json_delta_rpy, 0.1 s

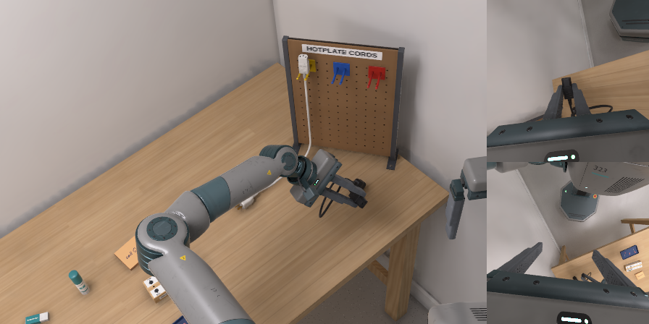R 345 -111 515, 0 0 -100, 0 100 0, 128. L 666 60 180, 2 -68 -74, -41 67 -62, 23. Camera -189 218 1429, 63 7 -77, -6 -99 -14

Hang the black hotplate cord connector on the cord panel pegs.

{"right": {"position": {"x": -0.2, "y": 0.3, "z": 0.1}}, "left": {"position": {"x": 3.1, "y": -3.5, "z": 7.0}, "rotation": {"roll": -2.6, "pitch": 1.0, "yaw": 2.8}, "grip": 0.00}}
